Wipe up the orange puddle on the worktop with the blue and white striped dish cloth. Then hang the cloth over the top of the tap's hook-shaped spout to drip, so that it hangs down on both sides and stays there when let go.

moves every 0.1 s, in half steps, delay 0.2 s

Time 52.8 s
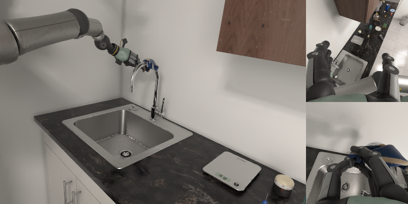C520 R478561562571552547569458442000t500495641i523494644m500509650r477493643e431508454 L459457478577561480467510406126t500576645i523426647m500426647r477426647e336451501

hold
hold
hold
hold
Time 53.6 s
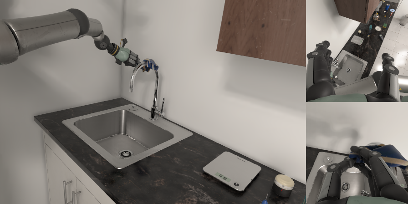C520 R478561562571552547569458442000t500495641i523494644m500509650r477493643e431508454 L459457478577561480467510406126t500576645i523426647m500426647r477426647e336451501

hold
hold
hold
hold
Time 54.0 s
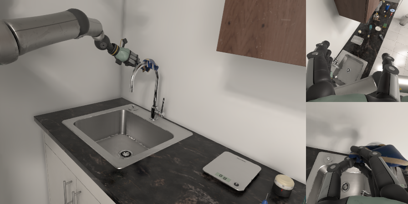C520 R478561562571552547569458442000t500495641i523494644m500509650r477493643e431508454 L459457478577561480467510406126t500576645i523426647m500426647r477426647e336451501

hold
hold
hold
hold
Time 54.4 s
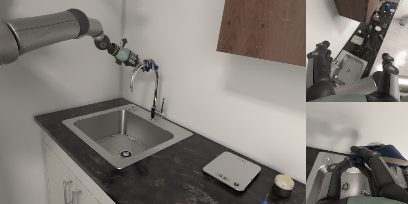C520 R478561562571552547569458442000t500495641i523494644m500509650r477493643e431508454 L459457478577561480467510406126t500576645i523426647m500426647r477426647e336451501

hold
hold
hold
R497482495504500503500
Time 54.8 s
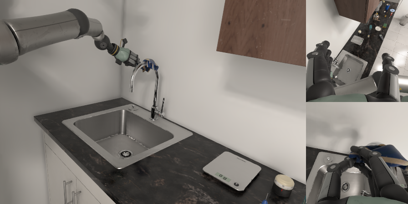C520 R478561562571552547569458442000t500495641i523494644m500509650r477493643e431508454 L459457478577561480467510406126t500576645i523426647m500426647r477426647e336451501

R496464497507500507500
R499444496510500512500
R501432492512500516500
R511428483513500518500
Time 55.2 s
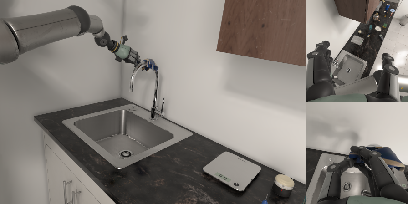C520 R478556562569553549571462440000t500495641i523494644m500509650r477493643e432506453 L459457478577561480467510406126t500576645i523426647m500426647r477426647e336451501

R520432475515500519500
R532440465514500516500
R539450458514500516500
R544464450514500516500
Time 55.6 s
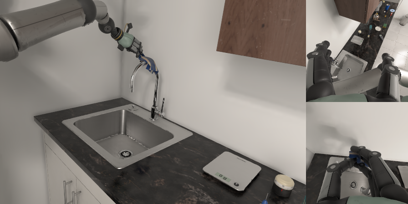C520 R480541559562556555575478437000t500495641i523494644m500509650r477493643e440497446 L459457478577561480467510406126t500576645i523426647m500426647r477426647e336452501

R547478447514500516500
R545496444512500512500
R544512442511500508500
R532516452507500505500
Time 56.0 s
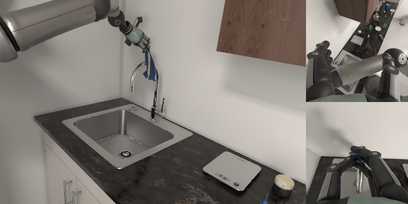C520 R492534547555557561576495436000t500495641i523494644m500509650r477493643e457493428 L459457478577561480467510406126t500576645i523426647m500426647r477426647e336452501

R519510467506500503500
R499504492500500500500
R479500515495500495500
R460498532491500491500
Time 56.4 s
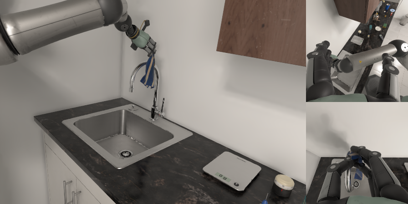C520 R497537540554556563576499435000t500495641i523494644m500509650r477493643e464494420 L460457478576561480467511406126t500576645i523426647m500426647r477426647e336452501

R453498541490500486500
R453502543485500481500
R456508538481500477500
R460514532479500476500
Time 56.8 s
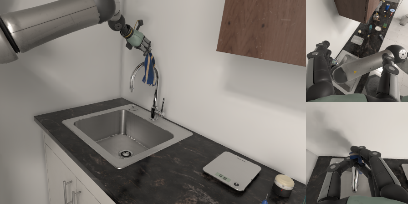C520 R489538549559555558576486436000t500495641i523494644m500509650r477493643e454493432 L459457478577561480467510406126t500576645i523426647m500426647r477426647e336451501

R465522527480500475500
R470530522480500475500
R475536518480500475500
R482534513481500479500
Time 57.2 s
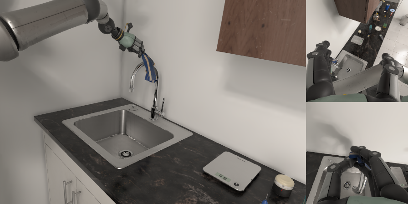C520 R482542555568552551572465440000t500495641i523494644m500509650r477493643e443495442 L459457478577561480467510406126t500576645i523426647m500426647r477426647e336451501

R487530508485500481500
R491526503488500484500
R494520499492500489500
R496510497
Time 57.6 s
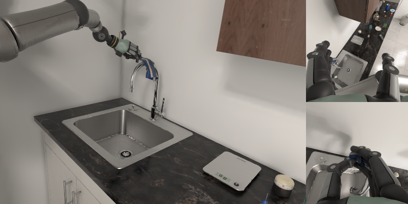C520 R479550558576547544565446446000t500495641i523494644m500509650r477493643e432501452 L459457479577561480467510406126t500576645i523426647m500426647r477426647e336451501

R499502496498500498500
hold
hold
hold
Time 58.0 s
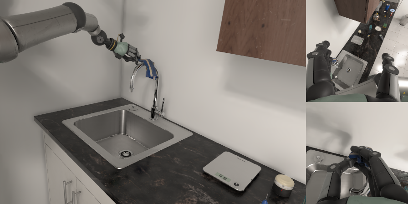C520 R478552558578546543563442448000t500495641i523494644m500509650r477493643e428504454 L459457478577561480467510406126t500576645i523426647m500426647r477426647e336451501

hold
hold
hold
R496508497503500505500
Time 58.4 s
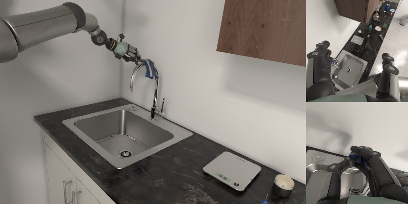C520 R478552558578546543563442448000t500495641i523494644m500509650r477493643e428504454 L459457478577561480467510406126t500576645i523426647m500426647r477426647e336451501

R494516501505498507500
R494518501
R496514499502500500500
hold
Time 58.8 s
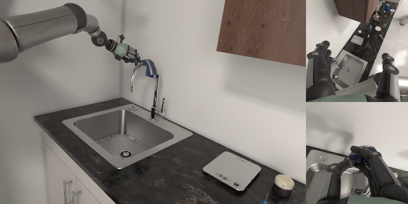C520 R478554559576547544565445447000t500495641i523494644m500509650r477493643e429504454 L459457478577561480467510406126t500576645i523426647m500426647r477426647e336452501

R498500498
hold
hold
hold
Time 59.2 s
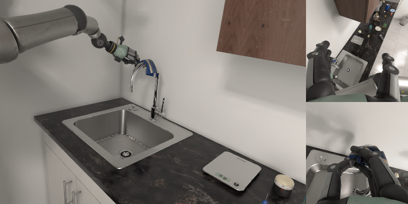C520 R477556559576547544565445447000t500495641i523494644m500509650r477493643e429506454 L459457478577561480467510406126t500576645i523426647m500426647r477426647e336451501

hold
Ri500501500r500501500
Rt500496501i500509502m500493496r500509503
Rt500483503i500524503m500509497r500524504
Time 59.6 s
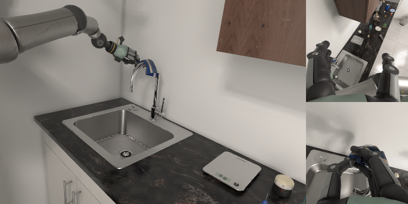C520 R478556559576547544565445447000t500495641i523494644m500509650r477493643e429506454 L459457478577561480467510406126t500576645i523426647m500426647r477426647e336451501

Rt500474504i500528503m500516497r500535503
Rt500474503i500529502m500516498r500529501
Rt500483501m500518499r500520500
Rt500492500m500511500
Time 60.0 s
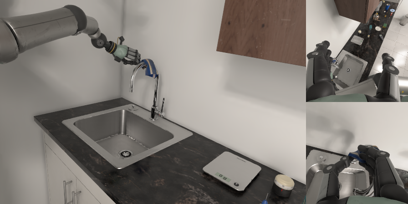C520 R477556559576547544565445447019t500480644i523515646m500517647r477516647e429506454 L459457478577561480467510406126t500576645i523426647m500426647r477426647e336451501

hold
hold
Rm500501500
hold
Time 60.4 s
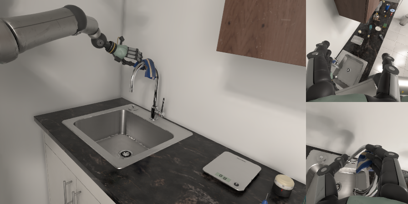C520 R477556559576547544565445447044t500468645i523530647m500530647r477530647e429506454 L459457478577561480467510406126t500576645i523426647m500426647r477426647e336451501

hold
hold
hold
hold
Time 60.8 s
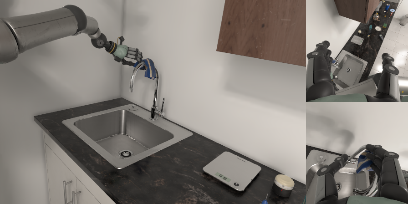C520 R477556559576547544565445447045t500468645i523530647m500530647r477530647e429506454 L459457478577561480467510406126t500576645i523426647m500426647r477426647e336451501

hold
hold
hold
hold
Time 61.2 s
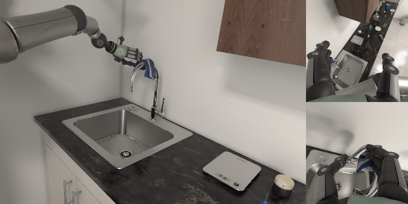C520 R477556559576547544565445447045t500468645i523530647m500530647r477530647e429506454 L459457478577561480467510406126t500576645i523426647m500426647r477426647e336451501

hold
Rm500506500r500497500
Rm500509500r500493502
Rr500484496
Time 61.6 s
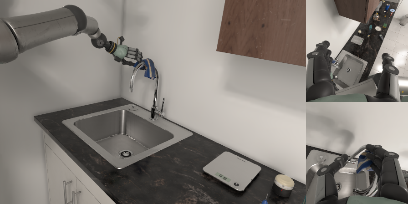C520 R477556559576547544565445447045t500468645i523530647m500531647r477530647e429506454 L459457478577561480467510406126t500576645i523426647m500426647r477426647e336451501

Rr500484496
Rr500484495
Rr500485494
Rr500485493
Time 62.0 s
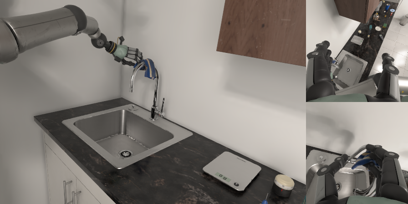C520 R477556559576547544565445447053t500468645i523530647m500539647r477516644e429506454 L459457478577561480467510406126t500576645i523426647m500426647r477426647e336451501

Rr500486492
Rr500486492
Rr500487491
Rr500488490
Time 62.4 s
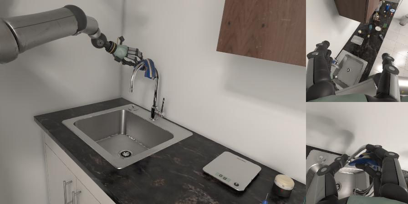C520 R477556559576547544565445447053t500468645i523530647m500539647r477499636e429506454 L459457478577561480467510406126t500576645i523426647m500426647r477426647e336451501

Rr500488490
Rr500491491
Rr500494492
Rr500497493
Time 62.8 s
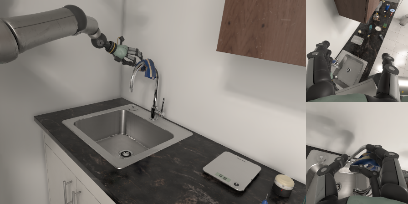C520 R477556559576547544565445447053t500468645i523530647m500539647r477485626e429506454 L459457478577561480467510406126t500576645i523426647m500426647r477426647e336451501

Rr500498494
Rr500498494
Rr500499494
R497486493504502501500r500499494
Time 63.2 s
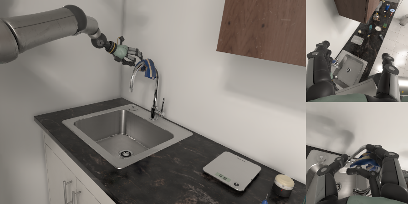C520 R477556559576547544565445447053t500468645i523530647m500539647r477480617e429506454 L459457478577561480467510406126t500576645i523426647m500426647r477426647e336451501

R493466491510506504500r500499495
R490440484515512504500r500500495
R492422476520518503500r500500495
R508426461520518503500
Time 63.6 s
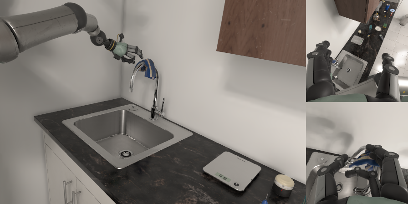C520 R476549558578545544563450440053t500468645i523530647m500539647r477479610e429502454 L459457478577561480467510406126t500576645i523426647m500426647r477426647e336451501

R533452443515514504500
R556474428514512504500
R565482425512510502500
R567482424510508502500
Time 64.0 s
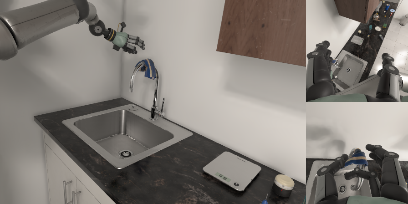C520 R481538549581542541557459429053t500468645i523530647m500539647r477479606e433496449 L459457479577561480467510406126t500576645i523426647m500426647r477426647e336451501

R563482425510508504500
R558482426510510502500
R556482426510510502500
R551486435508508501500
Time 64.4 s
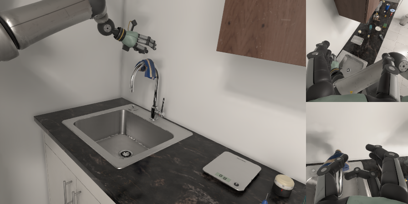C520 R496534533583540539553467422053t500468645i523530647m500539647r477479606e449490436 L460457478576561480467510406126t500576645i523426647m500426647r477426647e336452501

R541488448506506501500
R525492468504504501500
hold
hold
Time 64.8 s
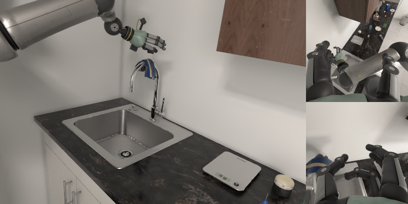C520 R507531520585539536548472417053t500468645i523530647m500539647r477479606e459488423 L460457478577561480467511406126t500576645i523426647m500426647r477426647e336452501

hold
hold
hold
hold
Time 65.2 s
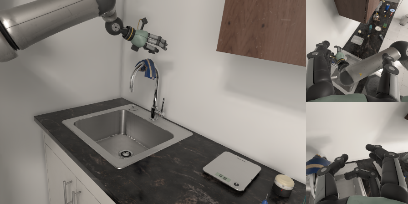C520 R507531520585539536548472417053t500468645i523530647m500539647r477479606e459488423 L459457478577561480467510406126t500576645i523426647m500426647r477426647e336452501

hold
R496498499
hold
hold
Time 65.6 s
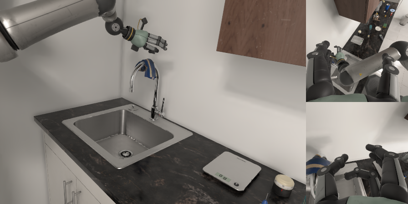C520 R507531520585539536548472417053t500468645i523530647m500539647r477479606e459488423 L460457478577561480467511406126t500576645i523426647m500426647r477426647e336451501

hold
R499500482501494504500t500499500i500502500m500493500r500522528
R502500462501486506500t500495500i500505500m500496500r500552540
R505502440503478509500t500492500i500508500m500501500r500555536
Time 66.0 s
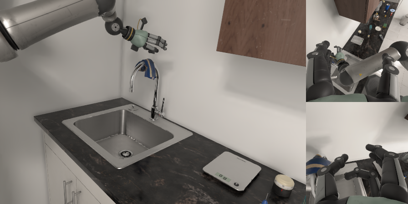C520 R506532520584539537549472417053t500468645i523530647m500539647r477479606e459488423 L459457478577561480467510406126t500576645i523426647m500426647r477426647e336451501

R506504424502472511500t500489501i500511500m500507500r500547518
R505504418502470512500t500489500i500511500m500509500r500528504
R505504418502470512500
R504504422502468512500
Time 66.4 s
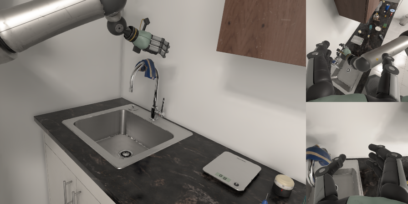C520 R507533507574544551564477427061t500461645i523539647m500539647r477534647e469487402 L459457478577561480467510406126t500576645i523426647m500426647r477426647e336452501

R502504425502470512500r500503500
R500502439502474511500
R499500455501480506500
R498500477
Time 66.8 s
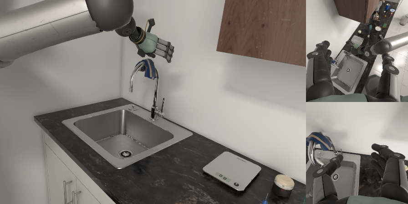C520 R508534489555549568582485445072t500455645i523544647m500544647r477544647e476496365 L460457478576561480467511406126t500576645i523426647m500426647r477426647e336452501

R497498495500496502500
hold
hold
hold
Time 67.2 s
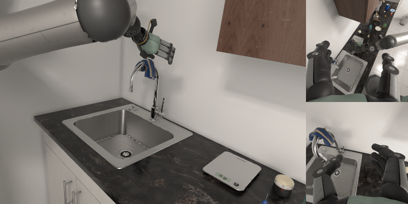C520 R508534486550550571585487449072t500455645i523544647m500544647r477544647e476499360 L460457478576561480467511406126t500576645i523426647m500426647r477426647e336452501

hold
hold
hold
hold
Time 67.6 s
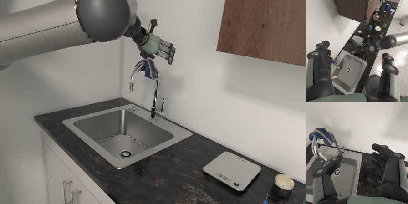C520 R508534486550550571585487449072t500455645i523544647m500544647r477544647e476499360 L460457478576561480467511406126t500576645i523426647m500426647r477426647e336452501

hold
hold
hold
hold
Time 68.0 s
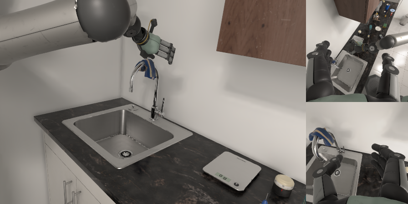C520 R508534486550550571585487449072t500455645i523544647m500544647r477544647e476499360 L460457478576561480467511406126t500576645i523426647m500426647r477426647e336452501

hold
hold
hold
hold
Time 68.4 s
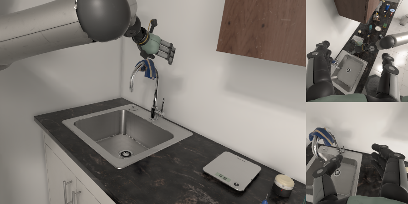C520 R508534486550550571585487449072t500455645i523544647m500544647r477544647e476499360 L460457478576561480467511406126t500576645i523426647m500426647r477426647e336452501

hold
hold
hold
hold
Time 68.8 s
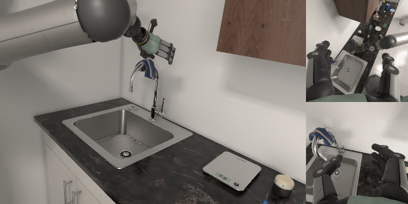C520 R508534486550550571585487449072t500455645i523544647m500544647r477544647e476499360 L460457478576561480467511406126t500576645i523426647m500426647r477426647e336452501

done
